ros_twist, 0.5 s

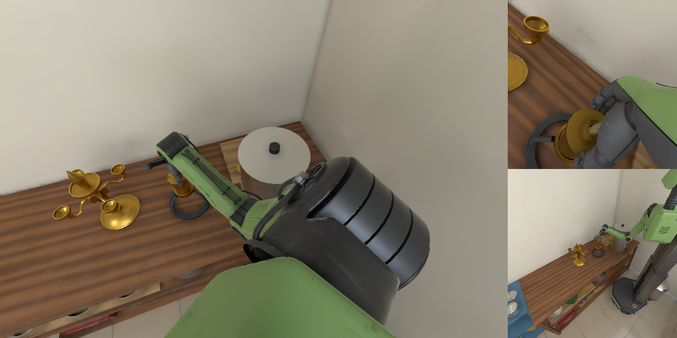R 568 -195 202, -14 16 -98, 91 -36 -19, 62, tips 14 8 125, 24 85 125, 6 85 125, -10 40 60. Base. Camera 95 -56 846, 35 -44 -83, -78 -63 0

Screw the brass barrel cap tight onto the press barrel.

twist: {linear: {x: -0.003, y: -0.004, z: -0.001}, angular: {x: 0.40, y: -0.28, z: -0.77}}
gripper: {position: 0.048}
thumb: {thumb_x: -0.001, thumb_y: -0.025, thumb_z: 0.001}
index: {index_x: 0.002, index_y: 0.009, index_z: 0.002}
middle: {middle_x: 0.000, middle_y: 0.015, middle_z: 0.001}
ring: {ring_x: 0.000, ring_y: 0.001, ring_z: 0.000}
cmd_vel: {linear: {x: 0.000, y: 0.000}, angular: {z: 0.000}}
